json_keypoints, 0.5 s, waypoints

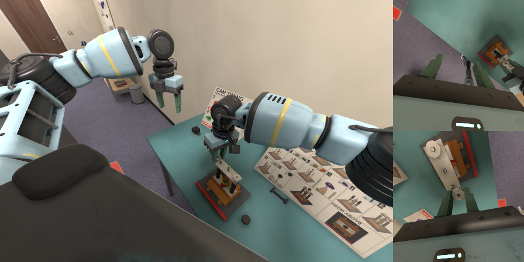R 416 113 193, -1 0 -100, -81 58 1, 26. L 449 342 334, 0 0 -100, 1 -100 0, 70. Base. Camera 92 39 598, 68 35 -65, 46 -89 0
{"right": {"points": [417.7, 112.4, 312.9, 434.8, 99.3, 192.6, 397.5, 126.1, 193.2]}, "left": {"points": [448.6, 342.9, 454.4, 449.2, 297.6, 334.6, 448.5, 387.4, 334.3]}, "base": [0.0, 0.0, 0.000]}

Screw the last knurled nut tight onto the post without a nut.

{"right": {"points": [423.6, 103.0, 309.3, 438.5, 91.3, 189.1, 406.0, 114.8, 189.5]}, "left": {"points": [448.5, 343.2, 454.3, 449.1, 297.8, 334.5, 448.4, 387.6, 334.1]}, "base": [0.2, 0.0, 0.000]}
